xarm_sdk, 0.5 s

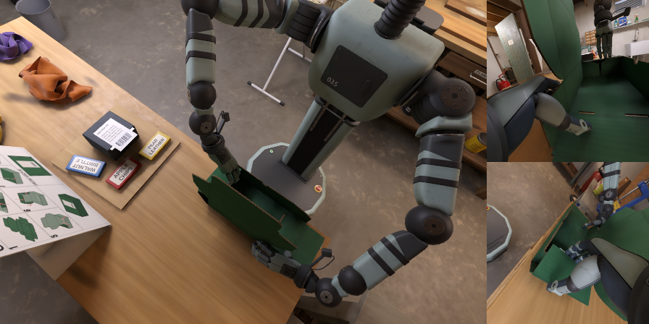R 461 -127 87, -5 -8 -100, 7 99 -8, 63, tips 13 2 105, 18 77 105, 4 79 105, -12 78 102. L 533 124 27, -35 -65 -67, -63 70 -35, 74, tips 16 2 104, 17 -81 106, 3 -89 105, -11 -90 102. Base. Camera 726 71 805, -40 -22 -89, -65 75 11
right.set_servo_cartesian([461.3, -127.3, 87.3, -175.5, -2.3, 175.5])
right.set_gripper_position(667)
right.move_thumb(12.8, 1.8, 104.7)
right.move_index(17.7, 76.6, 105.2)
right.move_middle(4.0, 78.8, 104.9)
right.move_ring(-11.5, 78.0, 102.3)
left.set_servo_cartesian([532.7, 124.5, 26.9, -152.5, -40.7, -156.8])
left.set_gripper_position(784)
left.move_thumb(15.7, 1.9, 104.2)
left.move_index(16.9, -80.7, 106.2)
left.move_middle(3.1, -89.3, 105.0)
left.move_ring(-10.9, -89.9, 102.4)
base.move(0.0, 0.0, 0.0)

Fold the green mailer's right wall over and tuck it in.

right.set_servo_cartesian([485.2, -130.8, 71.1, -192.6, 3.1, 180.9])
right.set_gripper_position(634)
right.move_thumb(12.8, 1.9, 104.7)
right.move_index(17.5, 76.1, 105.3)
right.move_middle(2.1, 72.7, 105.8)
right.move_ring(-10.5, 76.8, 102.3)
left.set_servo_cartesian([531.1, 123.4, 20.9, -151.9, -40.4, -157.7])
left.set_gripper_position(799)
left.move_thumb(4.9, 4.9, 102.2)
left.move_index(19.3, -77.8, 106.4)
left.move_middle(3.1, -89.4, 105.0)
left.move_ring(-10.8, -89.7, 102.5)
base.move(-0.2, 0.1, 0.0)
